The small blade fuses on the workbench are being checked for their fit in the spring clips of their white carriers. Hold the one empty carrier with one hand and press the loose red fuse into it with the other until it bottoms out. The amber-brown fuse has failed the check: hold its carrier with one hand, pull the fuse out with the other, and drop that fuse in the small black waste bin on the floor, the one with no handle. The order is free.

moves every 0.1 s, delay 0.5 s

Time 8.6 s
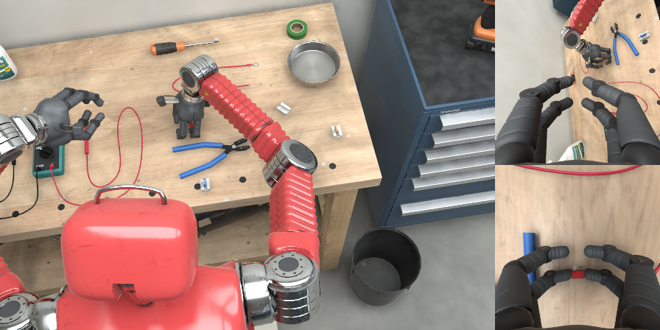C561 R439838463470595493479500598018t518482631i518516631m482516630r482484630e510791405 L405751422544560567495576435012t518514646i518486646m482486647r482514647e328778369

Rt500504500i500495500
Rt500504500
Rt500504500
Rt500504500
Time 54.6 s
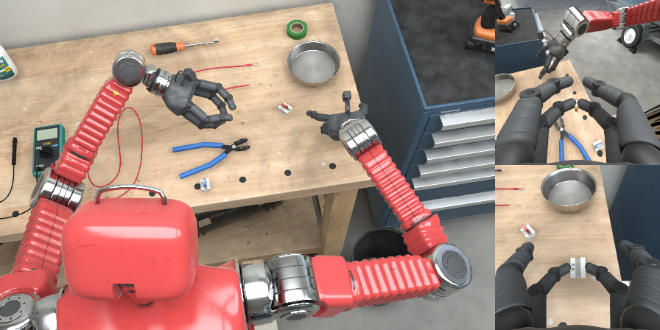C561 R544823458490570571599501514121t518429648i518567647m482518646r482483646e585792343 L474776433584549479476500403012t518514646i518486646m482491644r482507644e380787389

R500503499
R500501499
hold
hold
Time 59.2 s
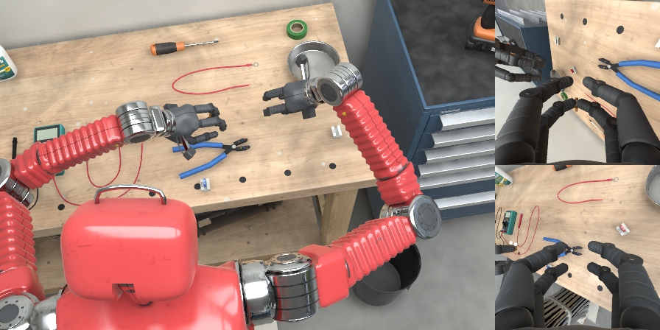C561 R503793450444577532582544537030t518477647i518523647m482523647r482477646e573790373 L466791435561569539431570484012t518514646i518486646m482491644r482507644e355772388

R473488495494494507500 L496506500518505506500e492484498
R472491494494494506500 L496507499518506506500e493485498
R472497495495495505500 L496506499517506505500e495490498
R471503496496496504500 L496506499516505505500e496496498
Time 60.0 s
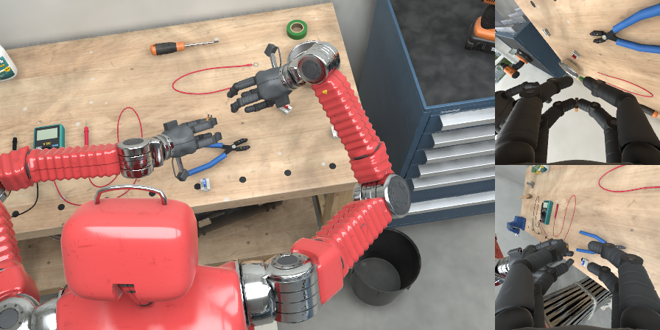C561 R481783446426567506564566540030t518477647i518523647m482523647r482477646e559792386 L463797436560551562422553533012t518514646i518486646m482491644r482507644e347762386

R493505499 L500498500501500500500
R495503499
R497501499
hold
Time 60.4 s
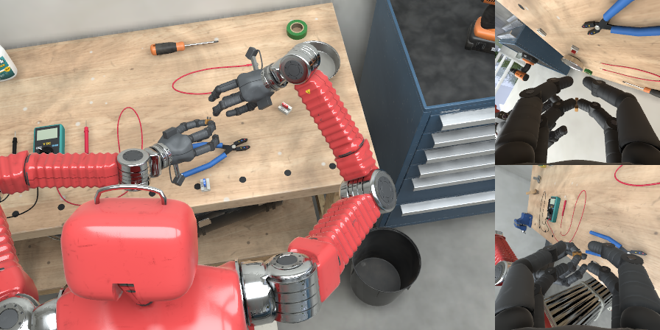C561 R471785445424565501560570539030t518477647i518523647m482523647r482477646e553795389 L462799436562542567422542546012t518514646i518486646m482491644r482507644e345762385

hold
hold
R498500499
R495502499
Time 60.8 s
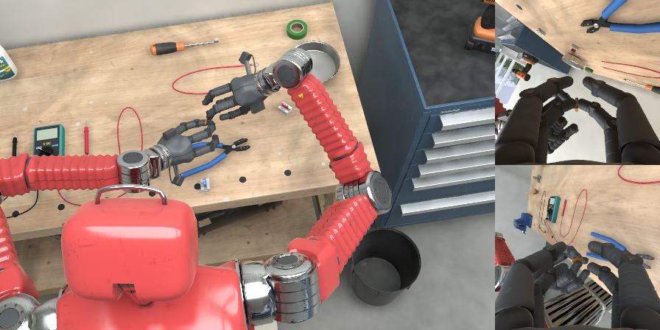C561 R467788445423564501559570539030t518477647i518523647m482523647r482477646e551797389 L462799437562541567422541548012t518514646i518486646m482491644r482507644e345764385

R493504498499500501500
R493505498
R493505499
R494504499
R495503499
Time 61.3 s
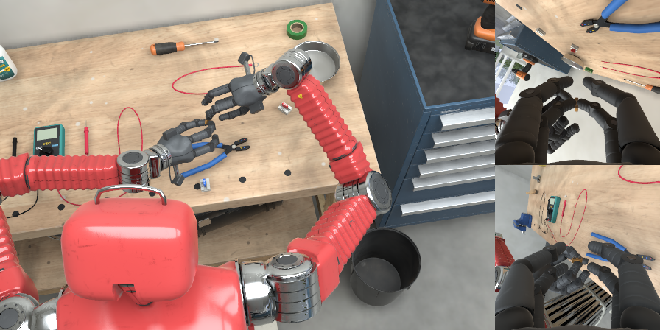C561 R467789445423564501559570539030t518477647i518523647m482523647r482477646e551797389 L462799437562541567422541547012t518514646i518486646m482491644r482507644e345764385

R497502499
hold
hold
R500498499
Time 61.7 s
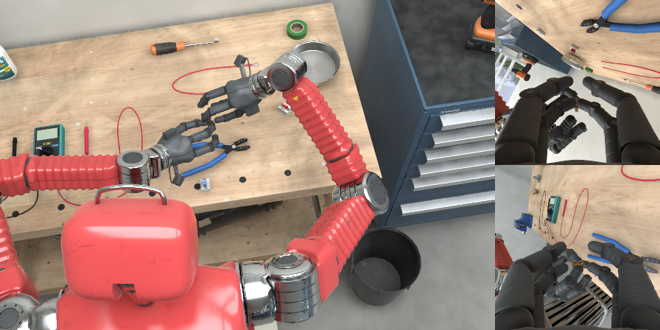C561 R464791445423563500559571539030t518477647i518523647m482523647r482477646e549798389 L462799437562541567422541547012t518514646i518486646m482491644r482507644e345764385

hold
Rm500490500r500510500
Rm500481493r500519493
Rm500481493r500519493
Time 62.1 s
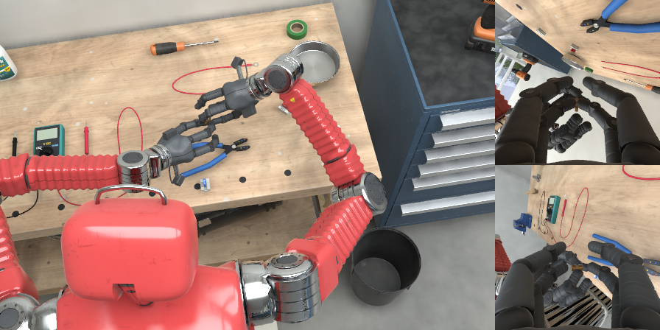C561 R462793445423564500559571539030t518477647i518523647m482523647r482477646e549799389 L462799437562541567422541547012t518514646i518486646m482491644r482507644e345764385

Rm500481492r500519492
Rm500481491r500519491
hold
hold
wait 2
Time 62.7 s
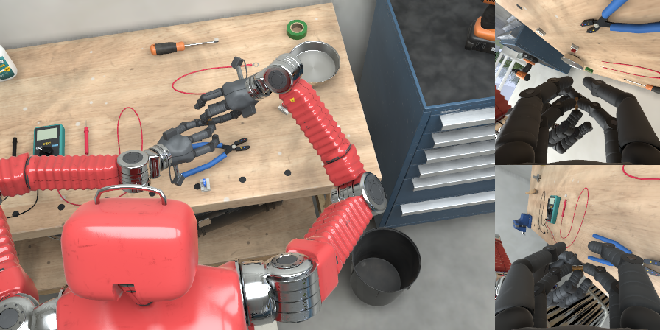C561 R462793445423564500559571539030t518477647i518523647m482514645r482485645e549799389 L462799437562541567422541548012t518514646i518486646m482491644r482507644e345764385

hold
Lt500510500i500489500m500491498r500511500
Lr500509498
Li500491500m500491498r500509498
Lm500488500r500513501
Lm500490503r500512503
Lm500493504r500508504
Lm500498503
hold
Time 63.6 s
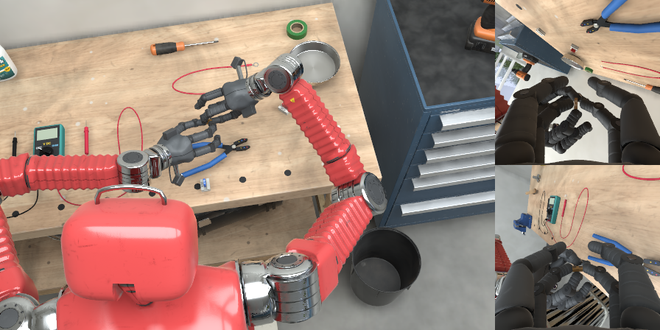C561 R462793445423563500559571539030t518477647i518523647m482514645r482485645e549799389 L462799437562541567422541547029t518523647i518478646m482485642r482513642e345764385

Lm500501501r500499501
hold
hold
hold
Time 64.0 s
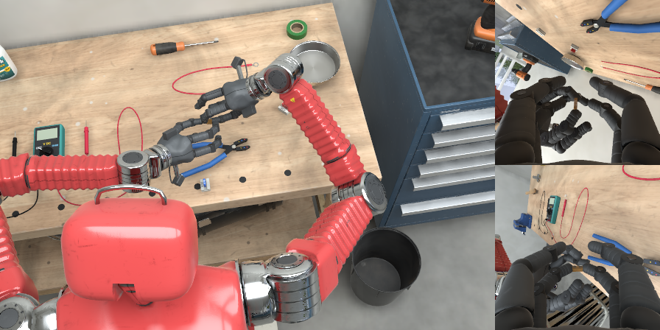C561 R462793445423564500559571539030t518477647i518523647m482514645r482485645e549799389 L462799437562541567422541547033t518524647i518475647m482475646r482525646e345764385

R504496499 L500499498
R508492499 L499498497
R513487499 L498498495
R517486499500501500500 L497498494e496504497
R526488502501503501500 L495498492e494506495
R534493505501505502500 L494497490e493507494
R538511509502509504500 L494497488e491508493
R539530513503513505500 L493498486e490509492
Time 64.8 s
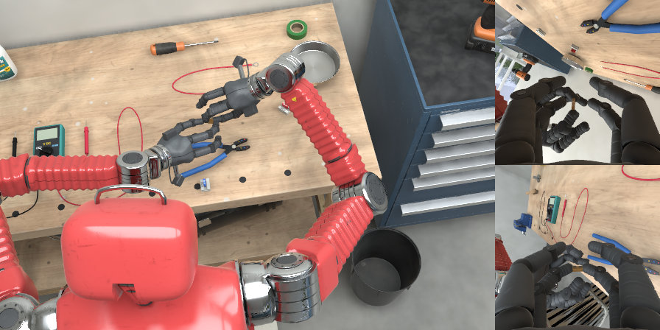C561 R463792445423564500559571539030t518477647i518523647m482514645r482485645e549798389 L462799436562541567422541547033t518524647i518475647m482475646r482524647e345764385

R539540512504514505500 L492497486e490507492
R541541510504514503500 L492496486e490506492
R543538507504515501500e521515458 L493497488e492505493
R546533504505515499500e520510458 L494497490e494503494
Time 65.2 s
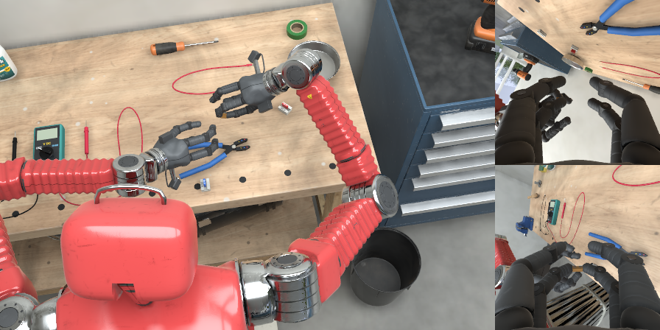C561 R472787446422563503559571538030t518477647i518523647m482514645r482485645e556796386 L460799434562541567422541547033t518524647i518475647m482475646r482524647e342765383

R550526500505515496500e522503458 L496498492e495502496
R552519497505514495500 L497498495e497501497
R553514494505514493500 L499498497e498501499
R555510491505513492500
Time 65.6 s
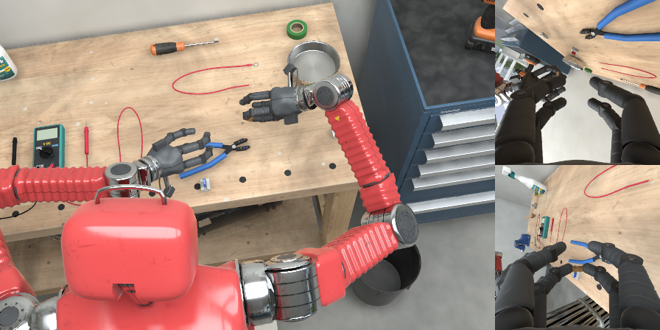C561 R490802451421557522561574529030t518477647i518523647m482514645r482485645e566803370 L456798428562541567422541547033t518524647i518475647m482475646r482524647e338768380

R555505488504512491500
R556502486504511490500
R556500483504511488500e509495464 L500499499
R554499482503510488500
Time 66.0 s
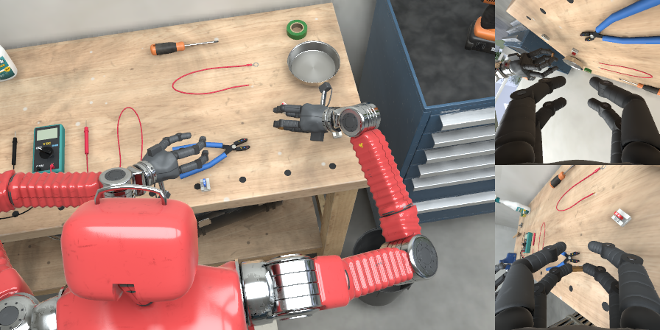C561 R511813452430558542569570521030t518477647i518523647m482514645r482485645e574805352 L454798425562541567422541547033t518524647i518475647m482475646r482524647e336769378

R553499480503509487500
R553500479503507486500
R552503477503507485500
R551506477503506485500
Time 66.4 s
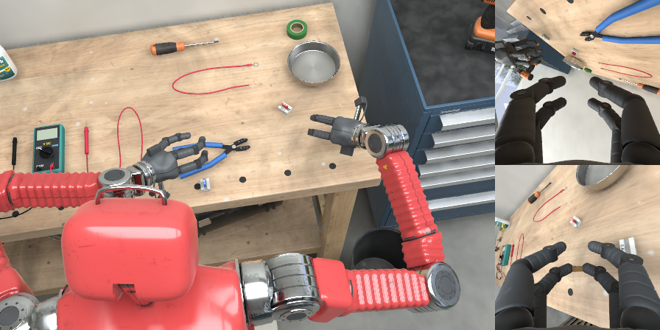C561 R534817447446562557580559511030t518477647i518523647m482514645r482485645e581801336 L454797425562541567422541547033t518524647i518475647m482475646r482524647e336769378

R549513477502505485500
R548520477502505484500
R544529478502504484500
R539534479502503485500
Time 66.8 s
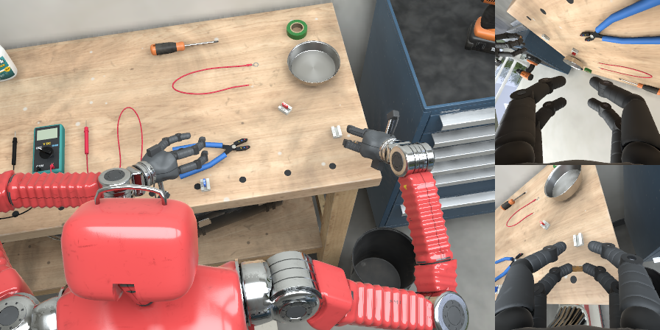C561 R557817438466568565590543503030t518477647i518523647m482514645r482485645e582801322 L454798425562541567422541547033t518524647i518475647m482475646r482524647e336769378

R531533483501502488500
R525529487501501491500
R518522490500501493500
R513515493500501495500
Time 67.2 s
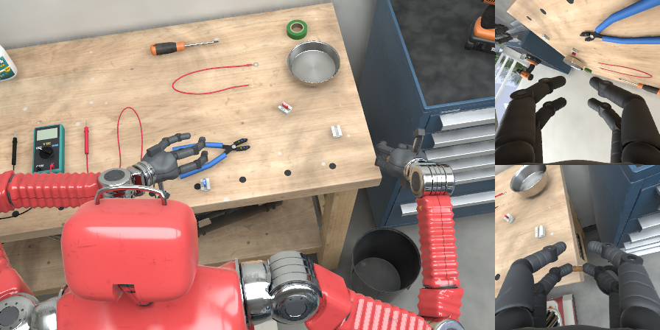C561 R578822429486571569597522497030t518477647i518523647m482514645r482485645e579803309 L454798425562541567422541547033t518524647i518475647m482475646r482524647e336769378

R506507496500501497500
hold
R500499499
hold
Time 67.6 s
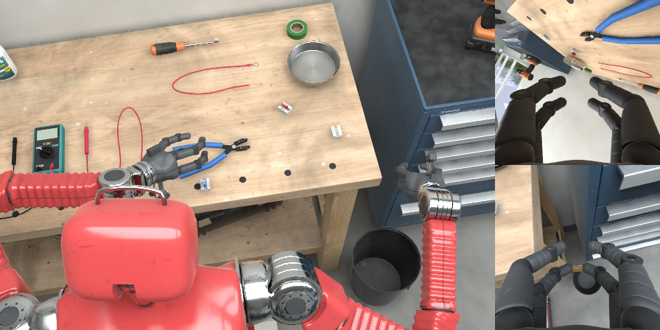C561 R592836421500571571600505495030t518477647i518523647m482514645r482485645e575806300 L454798425562541567422541547033t518524647i518475647m482475646r482524647e336769378

R500501500
R500510500
R501521500
R501535500
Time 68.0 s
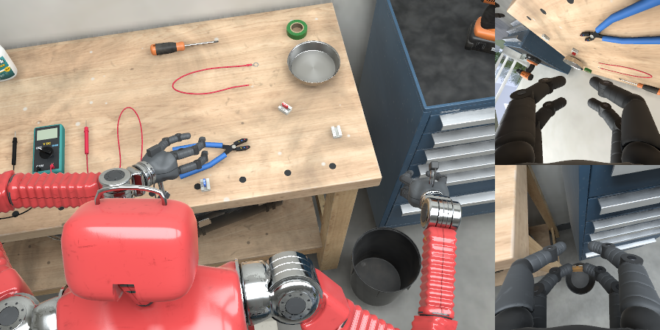C561 R595840419504571571600500494030t518477647i518523647m482514645r482485645e573807298 L454798425562541567422541547033t518524647i518475647m482475646r482524647e336769378

R502546501e488515504
R502550502e487517506
R501553501e487516508
R501551501e489514509
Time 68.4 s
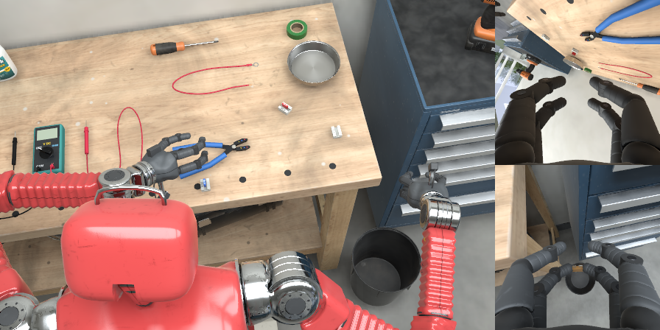C561 R595842419505571571600500493030t518477647i518523647m482514645r482485645e573807298 L454798425562541567422541547033t518524647i518475647m482475646r482524647e336769378

R501552500e489514512
R502553500e490514514
R502552501e490513517
R502552501e490513520
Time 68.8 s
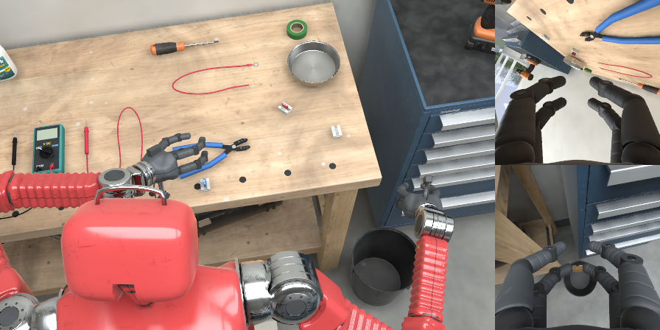C561 R596862420504571571600500494030t518477647i518523647m482514645r482485645e569812300 L454798425562541567422541547033t518524647i518475647m482475646r482524647e336769378

R502552500e488514524
R502553500e486515528
R502551501500500499500e482516532
R502544501
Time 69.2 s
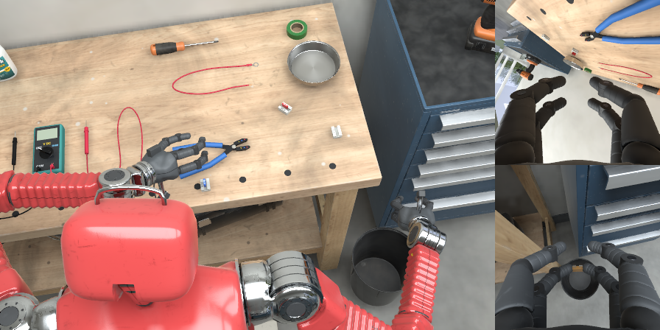C561 R596884420504571571600500494030t518477647i518523647m482514645r482485645e565818305 L454798425562541567422541547033t518524647i518475647m482475646r482524647e336769378

R501536500
R501525500
R500519499
R501509500
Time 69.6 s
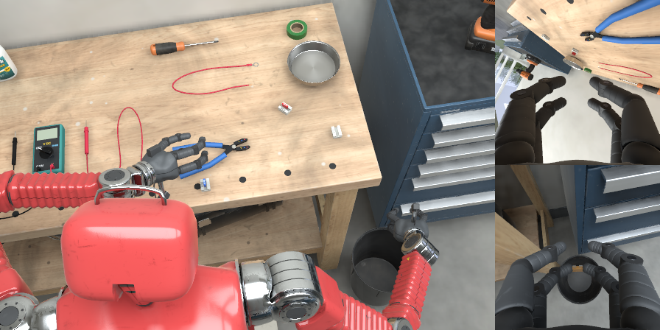C561 R597904421504571571600501494030t518477647i518523647m482514645r482485645e560824315 L454797425562541567422541547033t518524647i518475647m482475646r482524647e336769378

hold
hold
hold
Rt500484500i500515500m500512500r500488500
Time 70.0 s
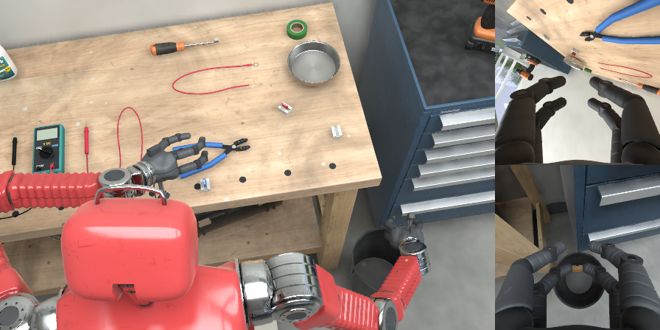C561 R597921421505570571600500494030t518477647i518523647m482514645r482485645e554829328 L454798425562541567422541547033t518524647i518475647m482475646r482524647e336769378

hold
Ri500514500m500512500r500489500
Rm500515501r500485501
Rm500517501r500484501
